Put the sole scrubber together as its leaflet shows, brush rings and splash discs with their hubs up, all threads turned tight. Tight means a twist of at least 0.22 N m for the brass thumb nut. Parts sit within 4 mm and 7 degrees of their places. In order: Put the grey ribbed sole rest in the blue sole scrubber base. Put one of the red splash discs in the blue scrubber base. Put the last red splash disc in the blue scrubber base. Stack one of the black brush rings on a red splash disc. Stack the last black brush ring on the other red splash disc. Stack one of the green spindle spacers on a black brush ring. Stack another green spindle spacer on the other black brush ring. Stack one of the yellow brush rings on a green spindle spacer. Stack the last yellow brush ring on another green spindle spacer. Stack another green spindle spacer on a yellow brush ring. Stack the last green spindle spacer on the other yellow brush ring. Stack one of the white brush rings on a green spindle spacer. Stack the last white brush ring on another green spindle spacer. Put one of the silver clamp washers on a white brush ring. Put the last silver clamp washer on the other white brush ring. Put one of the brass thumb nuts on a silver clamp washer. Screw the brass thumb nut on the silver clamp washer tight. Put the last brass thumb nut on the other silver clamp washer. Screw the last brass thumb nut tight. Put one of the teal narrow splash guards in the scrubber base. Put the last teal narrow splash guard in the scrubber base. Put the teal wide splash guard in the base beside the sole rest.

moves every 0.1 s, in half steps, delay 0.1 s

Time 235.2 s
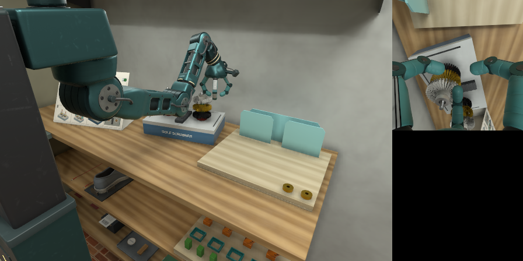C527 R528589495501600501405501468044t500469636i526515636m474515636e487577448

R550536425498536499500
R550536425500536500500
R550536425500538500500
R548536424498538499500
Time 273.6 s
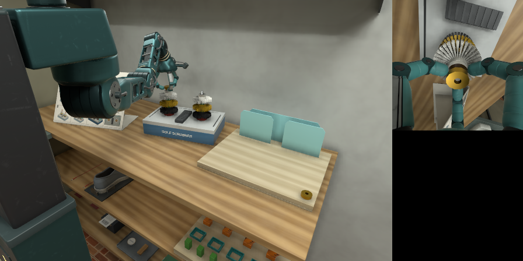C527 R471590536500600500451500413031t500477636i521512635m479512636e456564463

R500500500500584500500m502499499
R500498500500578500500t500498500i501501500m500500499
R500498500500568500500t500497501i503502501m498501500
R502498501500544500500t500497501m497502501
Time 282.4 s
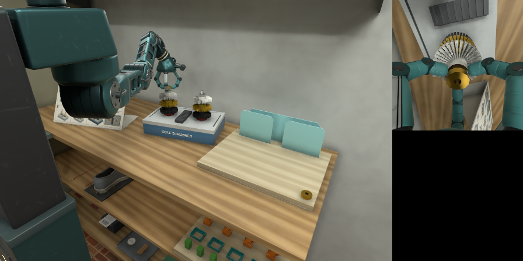C527 R471590536500600500421500439035t500475636i523513636m477513636e453559464

R503500499500404500500t500504498i495497497m505497497
R502500501500458500500t500502500i498499500m502499500
R502500501500546500500t500501499i498499499m502499499
R498500499500584500500m501499500
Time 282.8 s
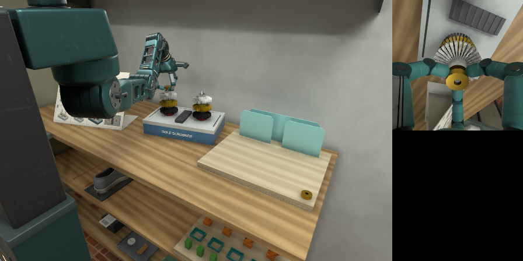C527 R471590535500600500436500423031t500477636i520512636m478513636e454563464

R500498500500578500500t500498500i502501500m500500499
R500498500500568500500t500497501i503502501m498501501
R500498500501544498500t500497501i503502501
R500500500501490498500m498501501
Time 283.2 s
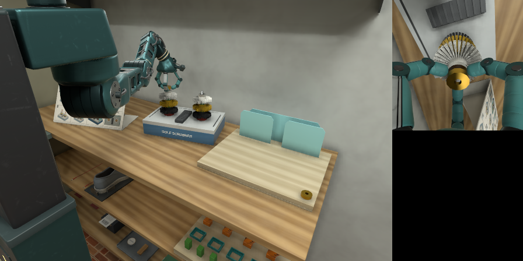C527 R471590536500600500408500462035t500474636i522513636m477513636e451551466

R500500500500446500500
R501502498500426500500t500504500i496498500m503498500
R503500499500408500500t500504499i497498498m503498498
R502500501500422500500t500501500i499500500m501500500
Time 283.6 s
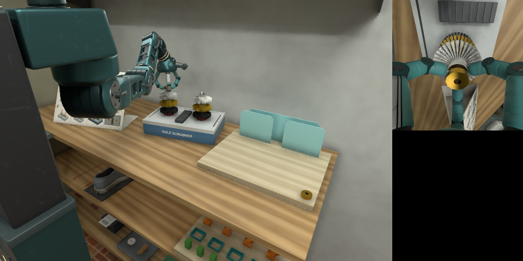C527 R471590535500600500440500420032t500476636i521512636m478512636e454563463

R502500501502502501500t500500499i499499500m501499500
R500500500499572502500t500501500i499499500m502499500
R498500499500584500500t500501500i499500500m501499500
R500498500501572498500t500500501i501500500m500500499
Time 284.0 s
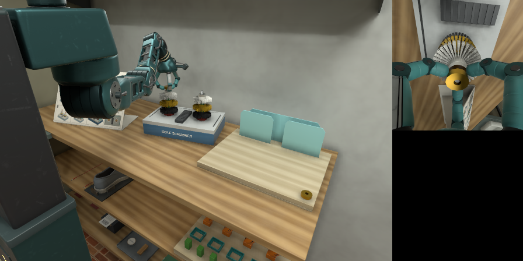C527 R471590535500600500420500440031t500476636i521512636m479512636e453559464

R500500500500562500500t500498500i502501500m498501500
R500498500500518500500
R500498500500464500500
R500502500500434500500t500501500i499500500m501500500
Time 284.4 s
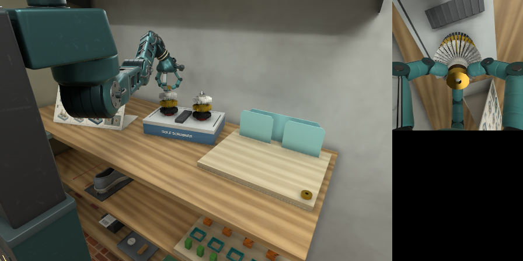C527 R471590536499600500413500451035t500474636i522513636m477513636e452555465

R502502501500416500500
R503500499500404500500t500505498i495497497m506497497
R501498498500460500500t500502500i498499500m502499500
R501500498500546500500t500502499i498499499m503498499
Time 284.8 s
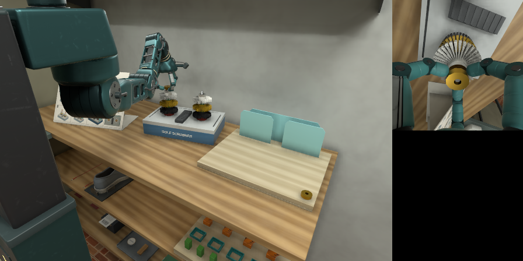C527 R471590536500600500449500414030t500477636i520511635m479512636e455564463

R500500500500582500500t500500499m502499499
R499498502503578499500t500498500i501501500m500500499
R500498500501568498500t500496501i503502501m498501500
R500498500500544500500i503502501m497502501
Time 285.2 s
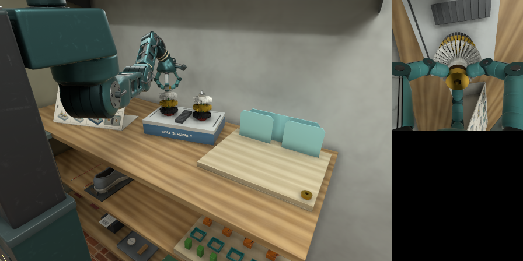C527 R471590536500600500410500456033t500475636i521512636m479512636e451554465

R500498500500490500500
R500500500500446500500
R500502500500426500500t500505500i497498500m504498500
R503500499500408500500t500504499i497498499m503498499
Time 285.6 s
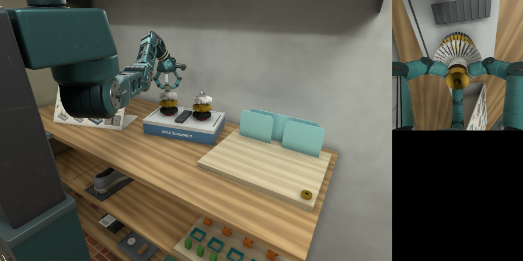C527 R471590536500600500426500433036t500474637i523513636m477513637e453560464

R503500499500410500500t500502500i499500500m501500500
R502500501502448501500i499500500m501499500
R500500500502484501500t500503498i495497497m506497497
R500500500500498500500t500507496i491495495m510494494
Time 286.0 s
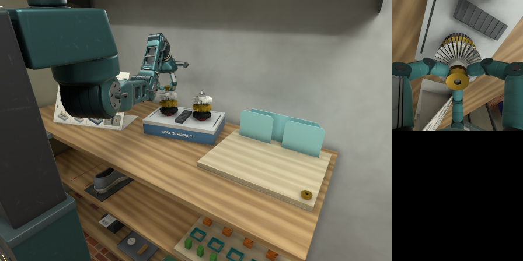C527 R471590536500600501460501408031t500476636i521512636m479512636e457566462

Rt500504497i494497496m507496496
Rt500503499i496497498m505497498
Rt500503499i495497498m505497498
Rm505497497
Ri496497498
Rt500502499i496498498m504498498
R503498499i497498498
Rm503498498
Rt500501499
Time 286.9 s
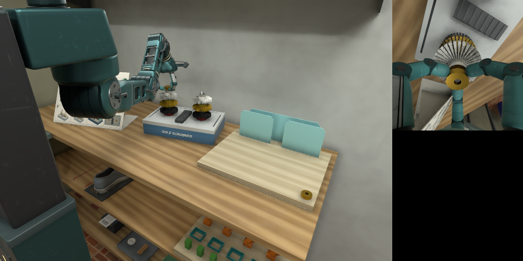C527 R471590536500600500460500408030t500477636i520511636m480512636e457566462

R500498500i498499499
hold
R500500500t500502499
R500500500500532500500i497498498
R501500498499578502500
R500500500500590500500t500501499i499499499m502499499
